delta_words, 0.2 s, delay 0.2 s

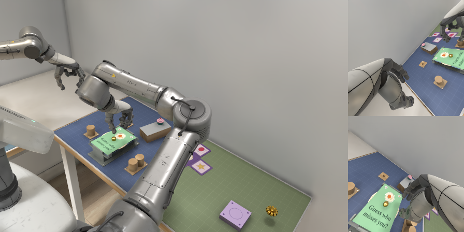R -160 659 854, 0 100 0, 66 0 75, 31, tips 15 27 134, 26 74 136, 7 75 135, -10 43 71. L -383 596 1034, 0 100 0, -87 0 -50, 47, tips 13 -19 134, 26 -82 135, 7 -82 135, -11 -44 71. Base. Camera 1614, 4 57 82, 100 -7 0

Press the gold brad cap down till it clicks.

R right 64 up 30 near 58 tipaway 0 open 27t497486500i500514500m500513500r500500500 L right 0 open 1t500500500i500500500m500500500r500500500 B500500500
